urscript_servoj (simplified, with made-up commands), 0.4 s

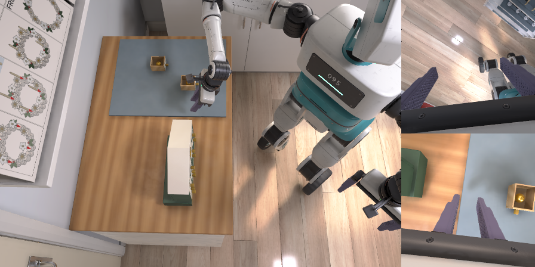R joints 86 67 -91 123 -116 90 -82, 446 -345 937, 28 -25 -93, -67 -75 0, 36. L joints -16 130 39 103 131 -96 35, 377 315 1184, 0 0 -100, 0 -100 0, 128. Torso joints 380. Base. Camera 801 175 2126, -23 -31 -92, -76 65 -3
right: servoj([1.4950, 1.1664, -1.5797, 2.1423, -2.0184, 1.5745, -1.4261])
right: rq_move(184)
left: servoj([-0.2813, 2.2666, 0.6737, 1.7993, 2.2902, -1.6671, 0.6035])
left: rq_move(0)
set_torso([0.380])
set_base([0.000, 0.000, 0.0000])

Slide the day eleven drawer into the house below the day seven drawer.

right: servoj([1.4709, 1.4909, -1.5564, 2.1715, -2.0066, 1.4559, -1.6941])
left: servoj([-0.2810, 2.2674, 0.6737, 1.8000, 2.2894, -1.6669, 0.6042])
